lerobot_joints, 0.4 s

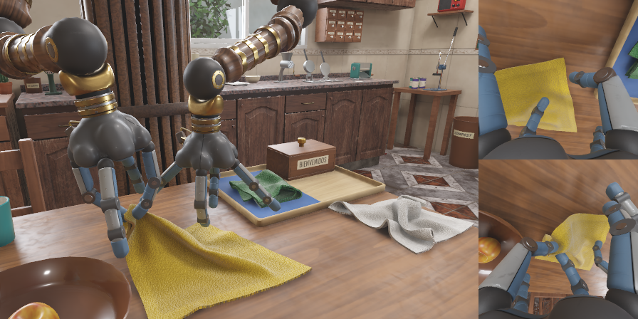R joints 65 23 -84 91 31 -86 -50, 611 -214 122, 6 17 -98, 34 92 18, 2, tips 0 -13 176, 116 0 177, -4 9 175, -115 0 177. L joints 19 46 -103 76 48 -71 34, 556 -41 61, 0 1 -100, -81 58 0, 65, tips 0 43 179, 147 0 157, 0 -42 179, -145 0 158. Torso joints 608. Base. Camera 1167 -307 389, -83 47 -30, 49 87 0
{"right_j1.pos": 64.8, "right_j2.pos": 23.4, "right_j3.pos": -84.0, "right_j4.pos": 91.0, "right_j5.pos": 31.2, "right_j6.pos": -86.4, "right_j7.pos": -50.0, "right_grip.pos": 1, "right_thumb_x.pos": 0.0, "right_thumb_y.pos": -13.0, "right_thumb_z.pos": 175.9, "right_index_x.pos": 115.6, "right_index_y.pos": -0.1, "right_index_z.pos": 176.9, "right_middle_x.pos": -3.6, "right_middle_y.pos": 9.1, "right_middle_z.pos": 174.8, "right_ring_x.pos": -115.4, "right_ring_y.pos": -0.1, "right_ring_z.pos": 176.5, "left_j1.pos": 19.0, "left_j2.pos": 45.9, "left_j3.pos": -103.2, "left_j4.pos": 75.8, "left_j5.pos": 47.5, "left_j6.pos": -70.9, "left_j7.pos": 34.0, "left_grip.pos": 33, "left_thumb_x.pos": 0.0, "left_thumb_y.pos": 42.6, "left_thumb_z.pos": 178.8, "left_index_x.pos": 146.6, "left_index_y.pos": 0.0, "left_index_z.pos": 157.0, "left_middle_x.pos": 0.3, "left_middle_y.pos": -42.2, "left_middle_z.pos": 178.9, "left_ring_x.pos": -145.4, "left_ring_y.pos": 0.1, "left_ring_z.pos": 158.2, "t1.pos": 608.0, "forward.pos": 0.0, "left.pos": 0.0, "turn_left.pos": 0.0}

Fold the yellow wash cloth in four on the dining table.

{"right_j1.pos": 64.8, "right_j2.pos": 23.3, "right_j3.pos": -84.0, "right_j4.pos": 91.0, "right_j5.pos": 31.2, "right_j6.pos": -86.3, "right_j7.pos": -50.0, "right_grip.pos": 0, "right_thumb_x.pos": 0.0, "right_thumb_y.pos": -6.9, "right_thumb_z.pos": 172.4, "right_index_x.pos": 115.8, "right_index_y.pos": 0.0, "right_index_z.pos": 177.3, "right_middle_x.pos": 0.0, "right_middle_y.pos": -0.2, "right_middle_z.pos": 169.4, "right_ring_x.pos": -115.1, "right_ring_y.pos": 0.0, "right_ring_z.pos": 176.6, "left_j1.pos": 15.0, "left_j2.pos": 44.7, "left_j3.pos": -102.7, "left_j4.pos": 70.9, "left_j5.pos": 47.5, "left_j6.pos": -67.8, "left_j7.pos": 34.2, "left_grip.pos": 33, "left_thumb_x.pos": 0.0, "left_thumb_y.pos": 42.1, "left_thumb_z.pos": 178.8, "left_index_x.pos": 146.4, "left_index_y.pos": 0.0, "left_index_z.pos": 157.2, "left_middle_x.pos": 0.3, "left_middle_y.pos": -41.4, "left_middle_z.pos": 178.8, "left_ring_x.pos": -146.2, "left_ring_y.pos": 0.2, "left_ring_z.pos": 157.6, "t1.pos": 608.5, "forward.pos": 0.1, "left.pos": 0.0, "turn_left.pos": 0.0}
